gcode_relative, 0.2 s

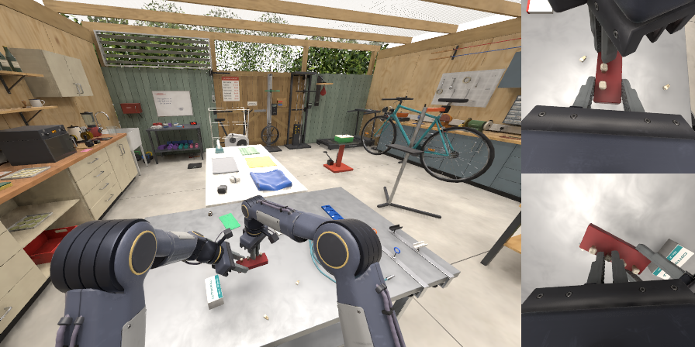R 542 21 120, 0 1 -100, -80 60 1, 11. L 517 66 98, 24 -67 -70, -94 -34 0, 40. Base. Camera 66 0 691, 90 0 -43, 0 -100 0

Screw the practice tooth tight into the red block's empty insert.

T1 G91 G1 X0.0 Y0.2 Z0.0 A0.0 B-0.1 C-23.2 S7.8
T2 G91 G1 X0.0 Y0.0 Z0.0 A0.0 B0.0 C0.0 S29.8
